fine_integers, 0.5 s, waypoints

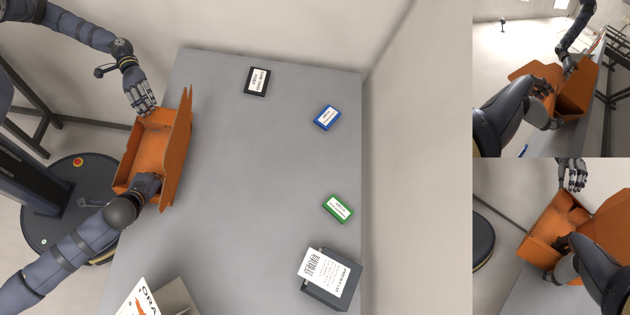R 469 -47 817, 0 3 -100, -1 100 3, 40, tips 16 19 124, 21 75 125, 4 74 125, -13 75 122, -28 77 109. L 410 196 876, 60 -51 -61, -19 66 -73, 60, tips 15 -7 125, 23 -82 126, 4 -83 125, -13 -80 122, -27 -81 110. Base. Camera 762 -294 1732, -5 41 -91, 98 18 2
46921,-4676,81656,-233,31398,403,4041,1622,1947,12437,2131,7539,12519,422,7437,12512,-1258,7516,12195,-2795,7678,10921,40978,19602,87630,-5781,23643,-9633,6031,1479,-706,12456,2262,-8188,12575,420,-8286,12513,-1261,-8031,12193,-2709,-8134,10957,0,0,0

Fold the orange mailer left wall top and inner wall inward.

46826,-4692,81265,-258,31440,268,3661,1571,2536,12365,2198,7913,12676,448,7408,12595,-1255,7520,12191,-2788,7697,10920,41846,18257,88327,-4229,26552,-10111,3638,1576,-2086,12417,2123,-7082,12481,423,-7493,12517,-1259,-7009,12191,-2718,-7181,10934,-14,0,13
